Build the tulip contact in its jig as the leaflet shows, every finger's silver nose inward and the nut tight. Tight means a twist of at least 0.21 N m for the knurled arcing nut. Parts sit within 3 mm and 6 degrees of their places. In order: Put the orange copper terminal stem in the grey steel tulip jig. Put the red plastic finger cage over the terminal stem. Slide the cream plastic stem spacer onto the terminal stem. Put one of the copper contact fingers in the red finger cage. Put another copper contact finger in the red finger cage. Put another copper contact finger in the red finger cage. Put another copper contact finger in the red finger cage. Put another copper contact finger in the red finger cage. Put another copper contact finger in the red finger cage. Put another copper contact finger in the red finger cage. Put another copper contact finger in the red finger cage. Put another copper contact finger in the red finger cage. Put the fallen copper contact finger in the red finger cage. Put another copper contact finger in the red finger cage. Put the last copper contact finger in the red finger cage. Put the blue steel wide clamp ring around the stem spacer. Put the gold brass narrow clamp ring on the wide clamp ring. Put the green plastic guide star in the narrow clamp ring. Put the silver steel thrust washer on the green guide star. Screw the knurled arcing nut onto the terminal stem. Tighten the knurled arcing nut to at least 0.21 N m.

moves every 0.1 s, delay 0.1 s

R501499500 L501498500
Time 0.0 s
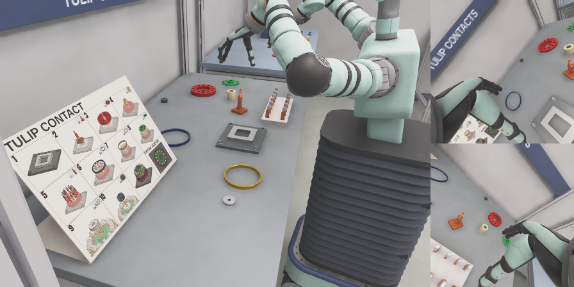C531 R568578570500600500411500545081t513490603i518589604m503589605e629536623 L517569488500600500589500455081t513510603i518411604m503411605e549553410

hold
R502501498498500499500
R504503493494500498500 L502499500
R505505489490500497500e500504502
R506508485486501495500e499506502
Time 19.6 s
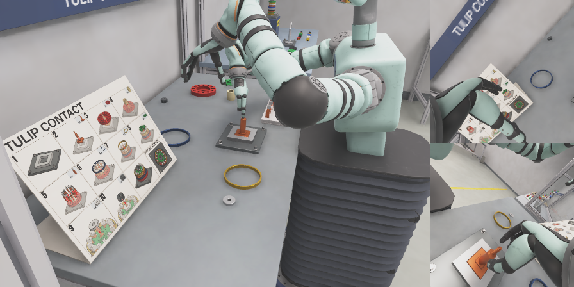C531 R524610493513599497486499401025t513513604i513566605m506536562e557598571 L492569447500600500595500469081t513510603i518411604m503411605e536553374

R501481500
hold
hold
R502499501
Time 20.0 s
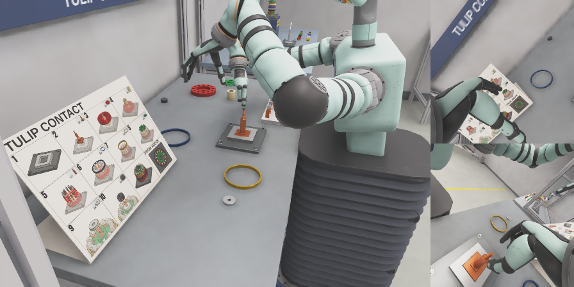C531 R524606493513599497486498401025t513513604i513566605m506536562e556595572 L492569447500600500595500469081t513510603i518411604m503411605e536553374

hold
Rt500499500i500501501m500500501
Rt500494501i501507501m499501510
Rt500486501i504513501m498512529
Rt500480499i505519499m499531539
Rt500482498i505517498m500549533
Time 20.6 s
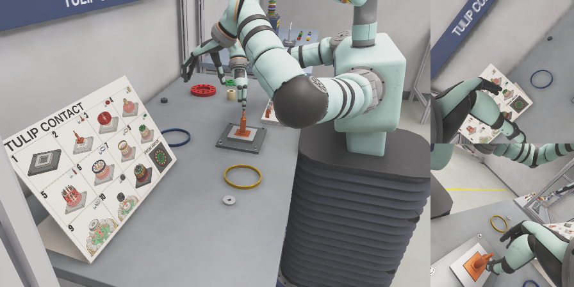C531 R524606493513599497486498401040t513504606i515575606m504540581e556595572 L493569447500600500595500469081t513510603i518411604m503411605e536553374

Ri504511498m501539517
Rm501525503
Rm501512499
hold
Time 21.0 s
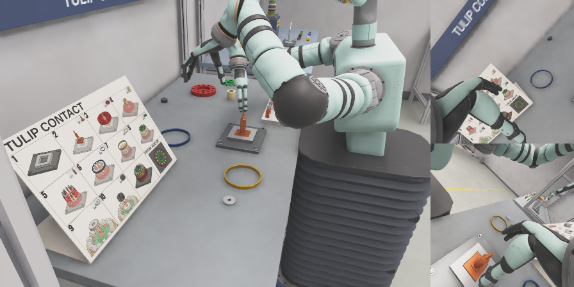C531 R524606493513599497486498401081t513490603i520589604m505584606e556595572 L493569447500600500595500469081t513510603i518411604m503411605e536553374

hold
R496501514500503500500t500505501i500492501m500492500
R490503529500508501500t500510501i500486501m500488500
R484504542501512501500t500514501i500486501m500488500e515506524
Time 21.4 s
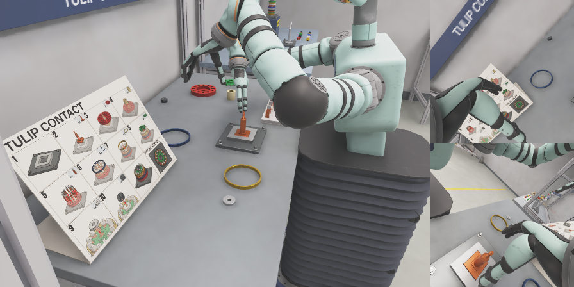C531 R523606497513599496482498402080t513492604i520585605m505585605e559595576 L492569447500600500595500469081t513510603i518411604m503411605e536553374

R480505551502516501500t500513500i500489500m500488500e518505526
R479506555502518501500t500511500i500490500m500488500
R479505556502520501500t500505500i500496500m500495500
R478504556502521501500t500506500i500496500m500495500
